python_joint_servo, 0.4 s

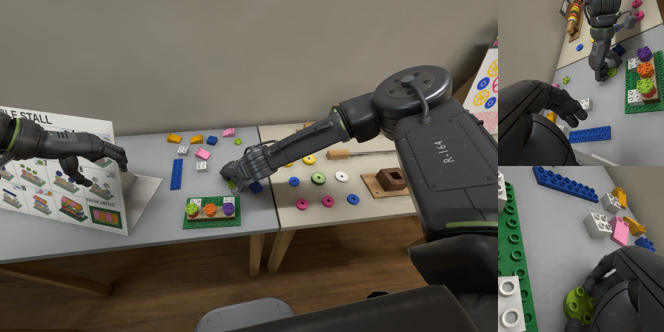R joints 98 26 -128 109 40 -36 78, 492 -22 -3, 0 0 -100, 80 60 0, 16, tips 14 19 90, 15 58 91, 5 37 60, -8 34 53, -17 33 48. L joints 133 77 -125 122 114 -56 -21, 423 238 202, 0 0 -100, -50 87 0, 54, tips 12 -6 104, 20 -73 105, 6 -73 105, -8 -34 55, -18 -33 50. Torso joints 608. Base. Head -10 50. Camera 128 -12 523, 63 -11 -77, -17 -98 0
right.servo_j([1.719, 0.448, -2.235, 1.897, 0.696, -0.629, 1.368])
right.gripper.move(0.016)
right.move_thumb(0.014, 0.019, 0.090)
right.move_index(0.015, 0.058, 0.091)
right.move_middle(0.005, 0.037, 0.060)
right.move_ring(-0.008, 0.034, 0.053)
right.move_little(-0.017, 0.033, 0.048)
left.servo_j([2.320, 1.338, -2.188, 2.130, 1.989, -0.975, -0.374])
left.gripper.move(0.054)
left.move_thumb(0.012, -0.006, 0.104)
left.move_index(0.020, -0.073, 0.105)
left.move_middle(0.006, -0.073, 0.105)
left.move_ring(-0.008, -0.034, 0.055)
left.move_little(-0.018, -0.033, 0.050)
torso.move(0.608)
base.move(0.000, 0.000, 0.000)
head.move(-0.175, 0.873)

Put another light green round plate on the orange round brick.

right.servo_j([1.790, 0.473, -2.201, 1.957, 0.800, -0.672, 1.319])
right.gripper.move(0.001)
right.move_thumb(0.015, 0.028, 0.088)
right.move_index(0.016, 0.047, 0.088)
right.move_middle(0.005, 0.037, 0.056)
right.move_ring(-0.008, 0.034, 0.051)
right.move_little(-0.017, 0.033, 0.046)
left.servo_j([2.324, 1.339, -2.186, 2.131, 1.991, -0.979, -0.372])
torso.move(0.606)
